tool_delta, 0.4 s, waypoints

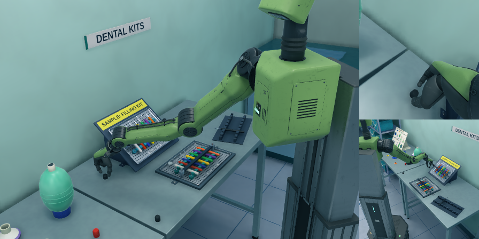R -354 885 1275, 0 100 1, -85 0 53, 18, tips 15 24 125, 15 69 126, 6 44 74, -10 40 66. Base. Camera 917, -2 45 89, 100 4 0

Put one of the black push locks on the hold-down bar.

R500499513500500500500t500500500i500500500m500500499r500500500
